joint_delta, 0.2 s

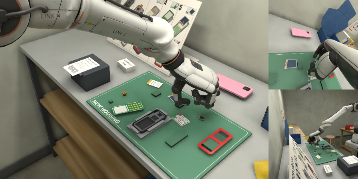R joints 4 26 95 -56 44 63, 734 -126 41, 2 -1 -100, 67 -74 3, 10, tips 24 44 154, 25 89 156, 9 62 105, -14 57 94, -30 56 84. Torso joints 386. Camera 104 -418 602, 61 53 -60, 65 -76 -1

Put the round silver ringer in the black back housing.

R487527457456613575501t500500500i500500500m500500500r500500500l501500501
